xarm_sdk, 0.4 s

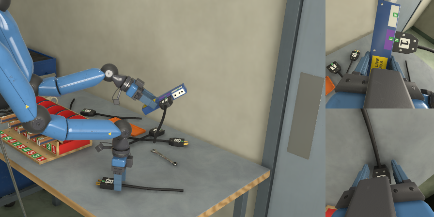R 530 -103 22, 0 0 -100, -33 -94 0, 66. L 695 126 261, 83 -23 -52, -25 -97 2, 56. Base. Camera 318 -1660 959, 21 91 -37, 98 -20 6
right.set_servo_cartesian([530.2, -102.9, 21.7, -179.9, 0.3, -19.3])
right.set_gripper_position(595)
left.set_servo_cartesian([695.5, 125.5, 261.1, 178.0, -58.8, -13.0])
left.set_gripper_position(504)
base.move(0.0, 0.0, 0.0)

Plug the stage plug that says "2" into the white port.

right.set_servo_cartesian([530.1, -102.2, 15.3, -179.8, 0.1, -19.4])
left.set_servo_cartesian([694.7, 125.5, 262.6, 177.5, -59.4, -12.6])
left.set_gripper_position(419)
base.move(0.0, -0.1, 0.0)
